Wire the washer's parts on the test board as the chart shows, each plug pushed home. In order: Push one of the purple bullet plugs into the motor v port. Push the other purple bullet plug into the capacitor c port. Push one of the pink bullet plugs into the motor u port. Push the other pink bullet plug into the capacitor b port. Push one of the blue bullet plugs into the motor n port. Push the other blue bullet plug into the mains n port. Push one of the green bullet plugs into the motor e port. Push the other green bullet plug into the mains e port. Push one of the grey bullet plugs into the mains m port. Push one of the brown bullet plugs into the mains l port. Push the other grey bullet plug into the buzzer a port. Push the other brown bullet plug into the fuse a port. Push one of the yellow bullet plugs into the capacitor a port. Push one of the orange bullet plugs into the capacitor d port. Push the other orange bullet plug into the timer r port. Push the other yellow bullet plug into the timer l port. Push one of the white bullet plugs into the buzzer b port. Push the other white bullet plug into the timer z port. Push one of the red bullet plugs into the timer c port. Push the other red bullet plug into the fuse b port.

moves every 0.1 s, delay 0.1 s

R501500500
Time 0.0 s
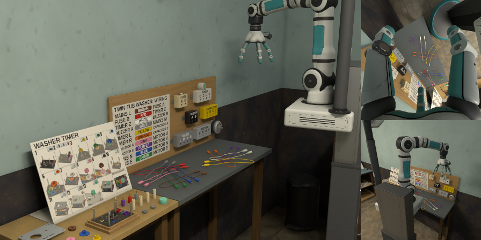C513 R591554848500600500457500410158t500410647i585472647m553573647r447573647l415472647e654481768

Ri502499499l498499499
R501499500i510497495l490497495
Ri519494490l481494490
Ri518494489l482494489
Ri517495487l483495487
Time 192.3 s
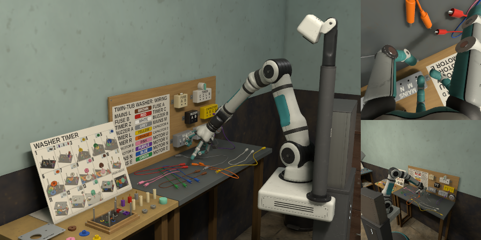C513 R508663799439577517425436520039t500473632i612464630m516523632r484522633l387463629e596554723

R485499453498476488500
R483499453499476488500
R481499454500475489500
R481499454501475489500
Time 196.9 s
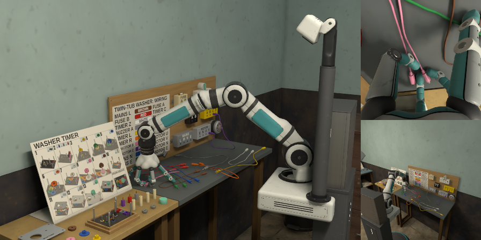C513 R459681720501600507480507402020t500483630i606466635m513514631r488513631l394466635e551577705

Ri495502504r504498499l506502505
Rt500501500i495502504l506502504
R501500500499500500500i494502504m496498498l506502504
Rt500502500i495501503r504498498l506502504
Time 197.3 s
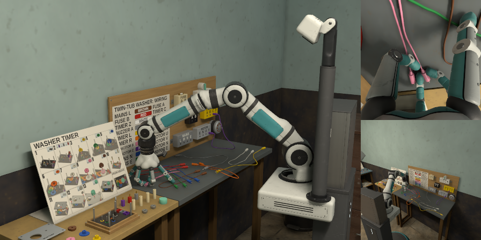C513 R459680720501600507480507402018t500484630i604466637m513513631r488512631l397467638e551577705

Ri496501503l506502504
Ri494502504m495498498
Rr505498498l506502504
R502499500i496501503l506502504
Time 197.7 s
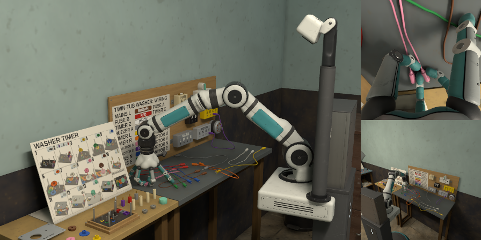C513 R459680720501600507480507402016t500486630i603467638m512513631r488512631l398467638e551577705

R502495500t500497503i499500501m498502501r501503501l501500501
R501490501i509497492m497502501r502503501l489496491
R501484501t500497503r502503502l487496489
R501479500t500499501i507498494m496500500r503502501l491497492
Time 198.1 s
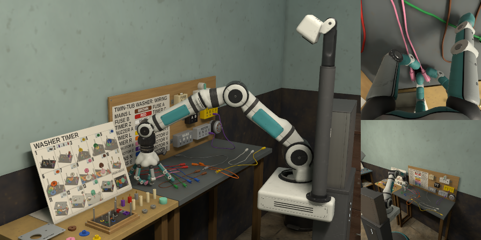C513 R459678720501600507480507402020t500483632i605466636m513514633r488514633l394465635e552576705

R502478500m495500499r504501500l496499496
R501480500
R501485501i504499496
R501492501m495499498r505500498
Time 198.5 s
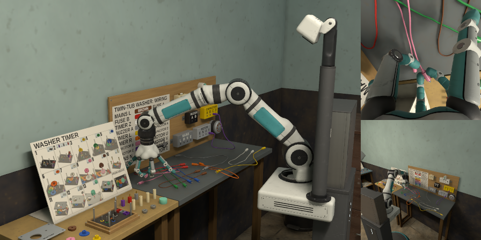C513 R459669720501600506480507402021t500483633i607465634m512515634r488515634l388463629e554573704

Ri503499498m494499498
R501499500m494498497r506499497
Ri504499497
Ri504499496m493498497r506499497
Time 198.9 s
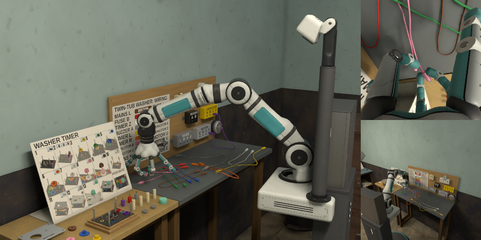C513 R459668720501600506480506402020t500483633i610464632m512514634r488515634l387463629e555573704

R503495501500502500500i503499497
R507483502499507501500i503499497m493498497r507499497
R512470503498512501500
R517460505497518502500m493499496
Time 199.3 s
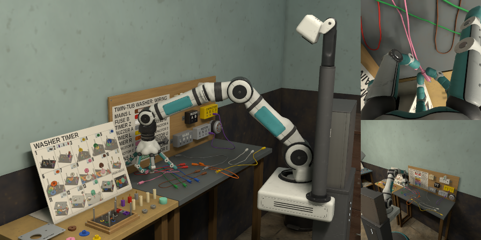C513 R461664721501600505473505404020t500483633i611464631m511514634r488515633l387463629e556572704

R521455508495522502500m492499496r508498497
R525454511494524503500r508498497
R528457512494524503500m492499496r508498496
R531459514494525504500
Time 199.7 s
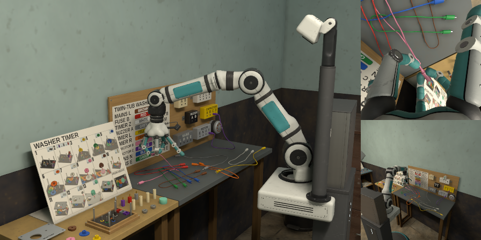C513 R470645724498600498443497418020t500483633i612464630m511514633r488514634l387463629e568563706

R532462515494525505500r509498496
R533465517495525506500m491499496r509498496
R534468519495526506500
R535471521496527505500m491499495r509498495
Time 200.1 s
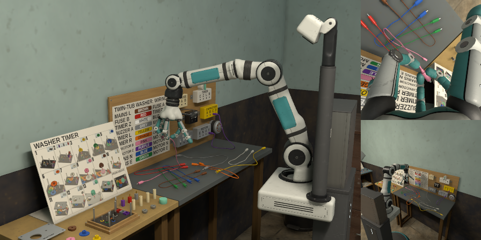C513 R485627732486599492415484450019t500483633i612464630m511514633r489514633l387463629e590552705

R536476524498527504500
R536483527499527504500r510498495
R537489529499527502500m490499496
R538497532500527500500
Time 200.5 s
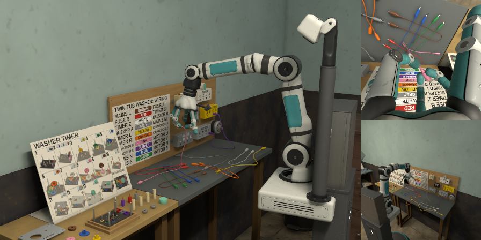C513 R498620742478597497404477484019t500483633i612464630m511513632r489514633l387463629e603549702

R537504534500526498500
R537512535500524496500
R537518536500523495500m489500495r511499495
R536521536499522494500
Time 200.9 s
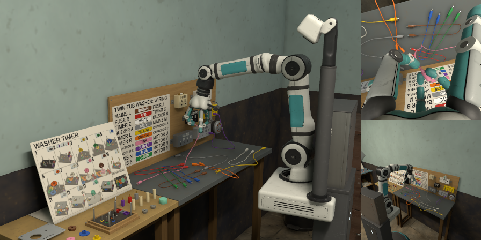C513 R514623757481598504404481522019t500483633i612464630m511514633r489514633l387463629e611548700

R536524536498520494500
R537526537497518493500
R538526537497517493500
R539526538497516494500m488500495
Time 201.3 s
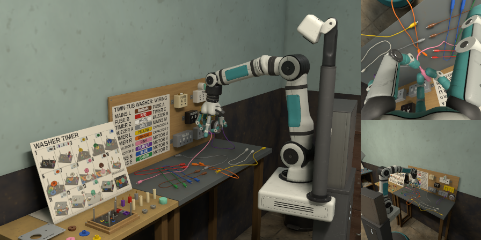C513 R530634773492600504414491550019t500483633i612464630m511514633r489514633l387463629e609548703

R539525538497514494500r512498495
R537522536497512495500
R533518532497509496500
R528513526498506496500
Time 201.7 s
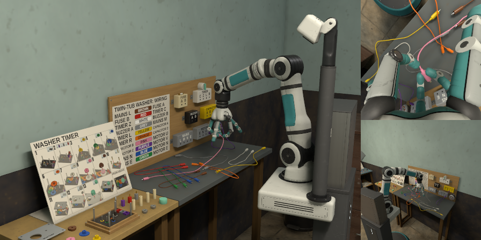C513 R546645789500600499425500567019t500483633i612464630m511514633r489514633l387463629e605550711

R521508519499504497500m487500495
R511503509
R503500502r513498495
hold
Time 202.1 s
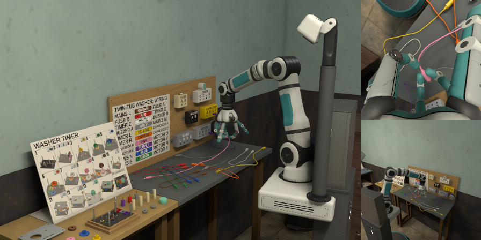C513 R553648796503600497429504570019t500483633i612464630m511514633r489514633l387463629e603551717

hold
Rr513498494
Rm486499494
hold
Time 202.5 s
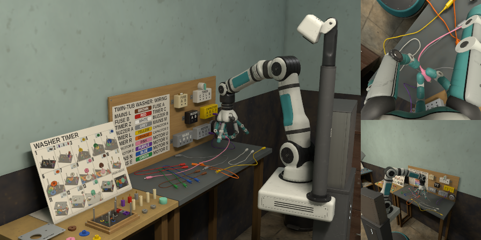C513 R553648796503600498429504570019t500483633i612464630m511514633r489514633l387463629e603551716

Rr514498493
hold
hold
R513496507501500501500m486499493
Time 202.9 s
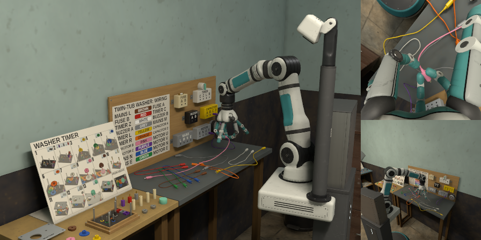C513 R553648796503600498429504570019t500483633i612464630m511514633r489514633l387463629e603551716

R526492514502500503500m485499493r514498493
R531486515503499504500
R527480513505499505500r514498493
R518472509506498506500r514498492
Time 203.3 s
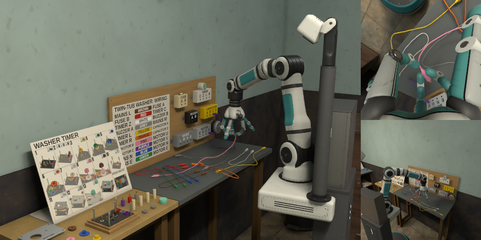C513 R563644801498600501428498569019t500483633i612464630m511514633r489514633l387463629e607550715

R509466504506498506500
R498459498507498507500m485499492
R489453493508497508500r515499492
R481450488508497508500m484499492
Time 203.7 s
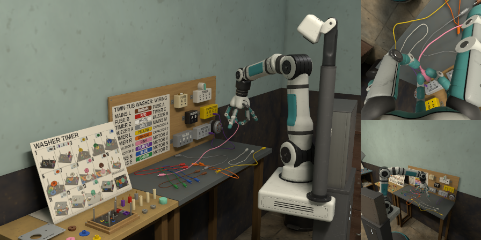C513 R564625802486598513427481565019t500483633i612464630m511514633r489514632l387463629e614548702

R477452485507497508500
R472454483507497508500
R470456483507497508500
R467458481506498508500
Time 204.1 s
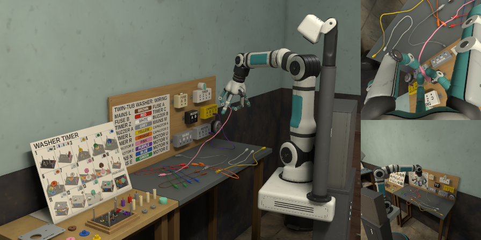C513 R552605795474594523427465559019t500483633i612464630m511514633r489514632l387463629e618548693

R466460480505498508500
R464462479505497508500
R463464479505497507500r516498493
R461466478505498507500
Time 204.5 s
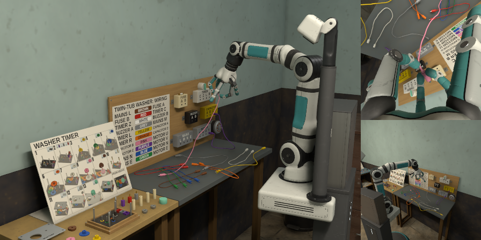C513 R537590787464589528429454554019t500483633i612464630m511514633r489514632l387463629e621548690

R460468477504498507500m483498493
R460469476504497507500m483498492
R459471476504498506500
R459472474504498506500
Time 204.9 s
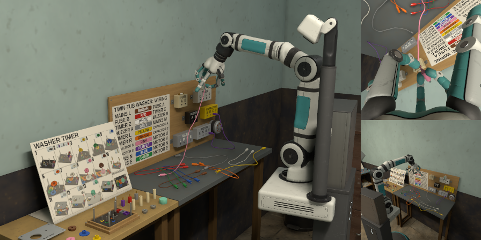C513 R520576777455583533433444549019t500483633i612464630m511514633r489514633l387463629e622548691

R459473473504498506500r517498492
R459475472504499506500
R458476471503499506500t500500499
R458477470503499506500
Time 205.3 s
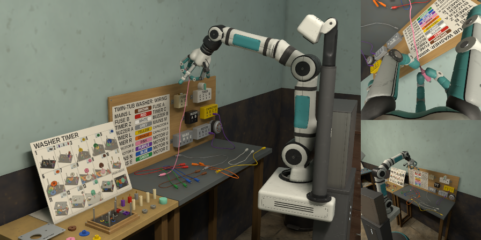C513 R501564765449577537437437544019t500483633i612464630m511514633r489514633l387463629e619548695

R459479470503499505500m482498491
R463481473502499504500
R469483478502500503500
R479484485501500503500r517498491
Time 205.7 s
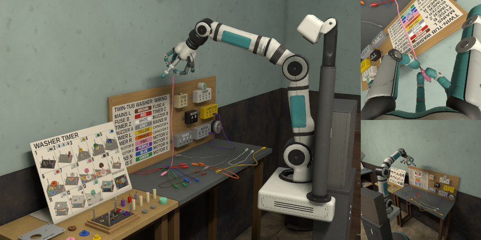C513 R482555751444572540440431541019t500483632i612464630m511514633r489514633l387463629e607548699

R489485491m482498490
R505487501r518498491
R519489510501500501500
R532490518
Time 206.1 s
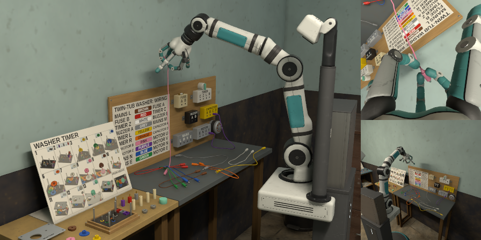C513 R480550750443571540442430541019t500483632i612464630m511514633r489514633l387463629e605548700

R540491522
R543493525
R543495525
R537497522t500500501
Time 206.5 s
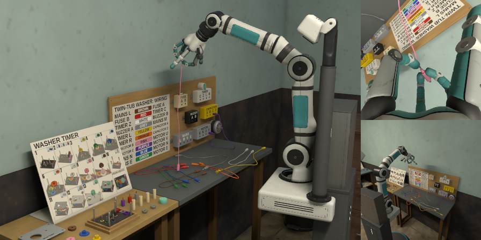C513 R499547761442570541442429540019t500483632i612464630m511514633r489514633l387463629e618548696

R529498517
R516499510
Rm481499490
Rr519498491
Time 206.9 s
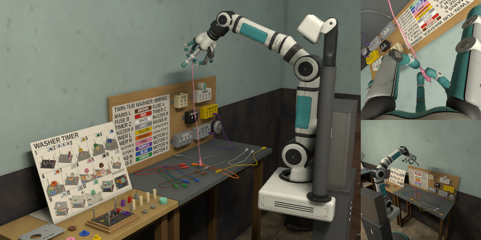C513 R507546765442570541442429540019t500483633i612464630m511514633r489514633l387463629e621548693

hold
Rm481498489r519498490
hold
hold
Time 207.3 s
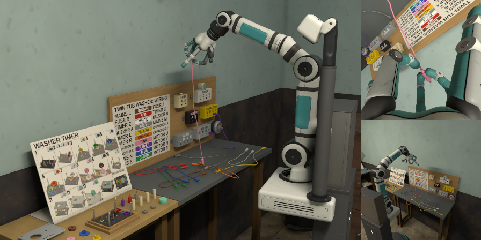C513 R507546765442571541442429540019t500483633i612464630m511514633r489514633l387463629e621548694

R501500502
hold
hold
hold
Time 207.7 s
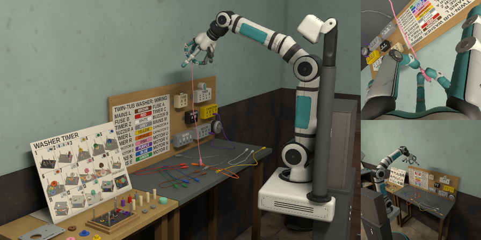C513 R507546766442571541442429540019t500483633i612464630m511514633r489514633l387463629e621548694

hold
Rr520498490
hold
Rt500500499m480499489
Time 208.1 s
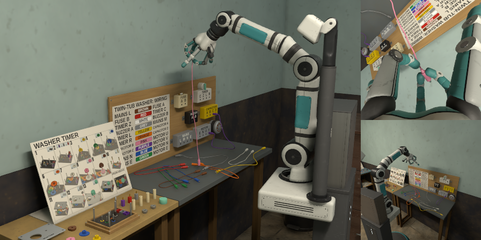C513 R507546766442571541442429540019t500483633i612464630m511514633r489514633l387463629e621548694

hold
hold
Rm480499488
Rt500500501
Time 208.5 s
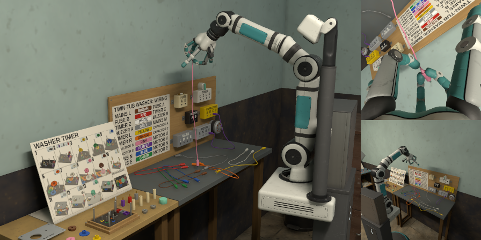C513 R507546765442571541442429540019t500483632i612464630m511514633r489514633l387463629e621548694

hold
hold
hold
Rr520498489
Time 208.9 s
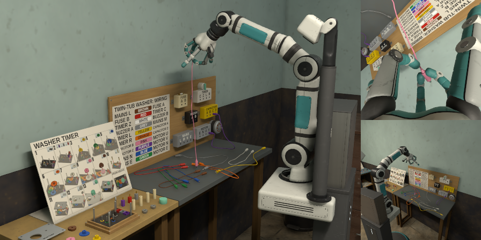C513 R507546765442571541442429540019t500483633i612464630m511514633r489514633l387463629e621548694

Rm479498488
hold
hold
R507498508
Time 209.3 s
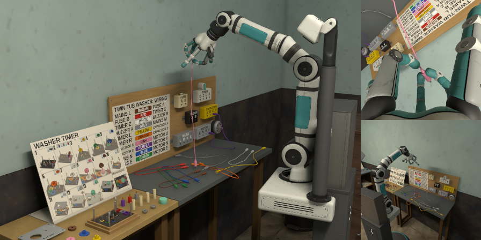C513 R507546766442571541442429540019t500483633i612464630m511514633r489514632l387463629e621548694

R514498516500499500500
R521498525
R525499532
R529500537r521497489
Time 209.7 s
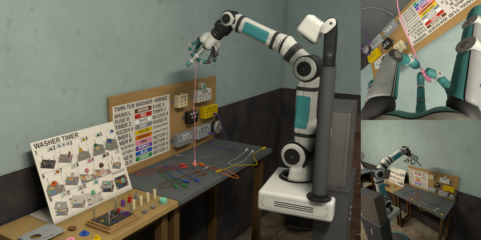C513 R514546775442571540442429540019t500483633i612464630m511514633r489514632l387463629e621548693

R531501539500500501500m478498488
R532503540
R532505540501501501500
R531506540
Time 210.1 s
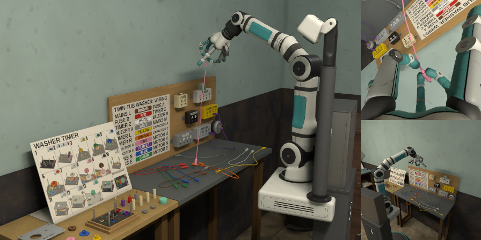C513 R526547790441570540442429540019t500483633i612464630m511514633r489514633l387463629e619548693

R531508539
R530510539501500500500
R530511539
R530513539t500499500
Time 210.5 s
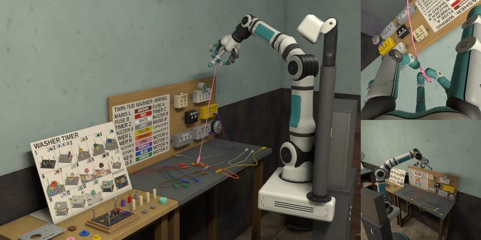C513 R539551808440569541443428539019t500483633i612464630m511514633r489514633l387463629e616548697

R530514538499501499500
R530515538
R530516538499500498500m477497487
R529517537
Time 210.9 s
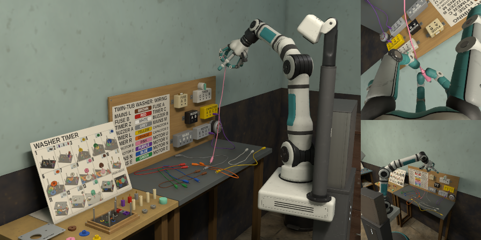C513 R553558827441571539442429540019t500483632i612464630m511514633r489514633l387463629e613549709

R528519537499501498500t500500501
R528521535499501498500
R527522534499500497500
R526525533499500497500
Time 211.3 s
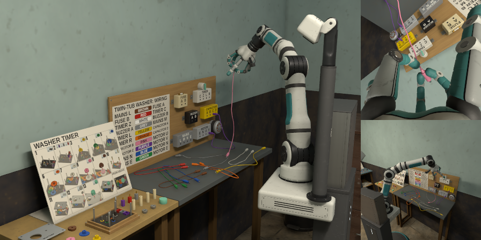C513 R564566841443573538440431541019t500483633i612464630m511514633r489514633l387463629e613551719

R524529532498501497500r522497489
R520533527497501496500
R516538522497500495500
R510542515497500495500
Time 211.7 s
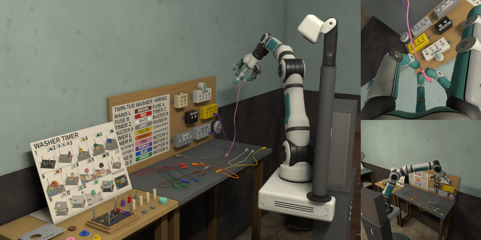C513 R574582855448578535436438544019t500483633i612464630m511514633r490514633l387463629e614556734

R504546508497500495500
R497547501497500495500m476497486
R493547497497501495500
R489545493497501495500r522497488
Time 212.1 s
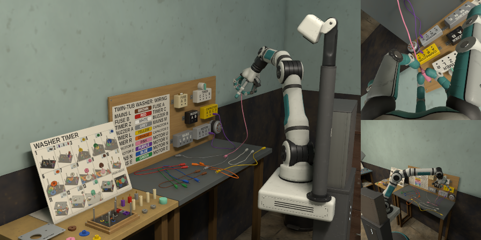C513 R574601857453583531432444547019t500483633i612464630m511514633r489514633l387463629e613557736

R487543490497500496500
R487537489498500497500
R489530490499500497500
R494516494
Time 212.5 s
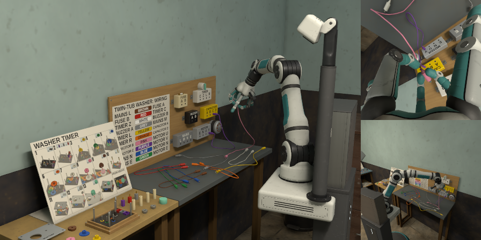C513 R569621853459586528429450549019t500483633i612464630m511514633r489514633l387463629e610557735

hold
hold
hold
hold
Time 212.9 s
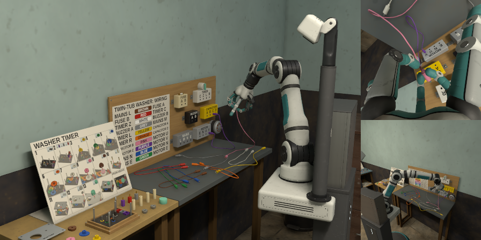C513 R568622853459587528429450549019t500483633i612464630m511514633r489514633l387463629e610557735

Rt500500499m476497485r522497487
R500499498
hold
R500498498
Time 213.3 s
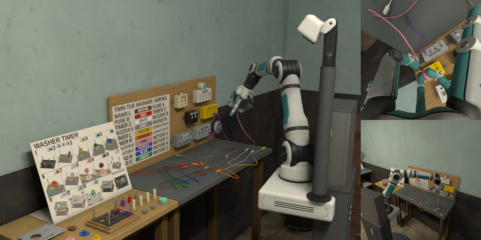C513 R568622852459587528429450549019t500483632i612464630m511514633r489514633l387463629e610557735

hold
Rt500500501
hold
R499501499
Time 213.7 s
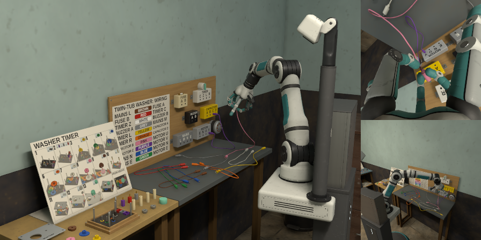C513 R568622852459587528429450549019t500483632i612464630m511514633r489514633l387463629e610557735

R494510502500500501500m475496485
R487521505501500501500
R480530509501500502500
R474534512501500502500r523497487
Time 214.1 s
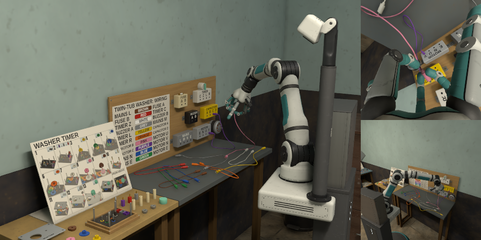C513 R563630855457586529429449549019t500483633i612464630m510514633r489514633l387463629e608559738

R470535515502500502500
R469533516502501503500
R469529517502501502500
R470523517502500502500m475497484
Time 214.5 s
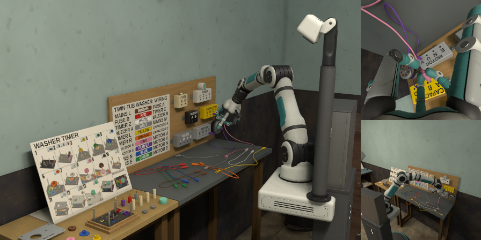C513 R551643861455584530431446548019t500483633i612464630m510514633r489514633l387463629e604563745

R473515515
R478509513
R483503510r523497486
R488500507
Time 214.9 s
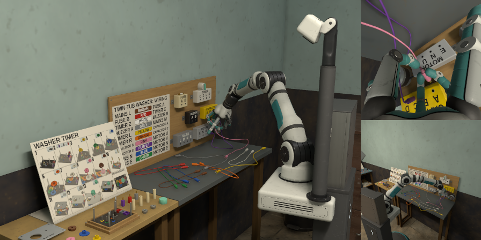C513 R539650868454583531431445548019t500483633i612464630m510514633r489514633l387463629e599571754

R492498505
R494497504
R497497502
R499496500
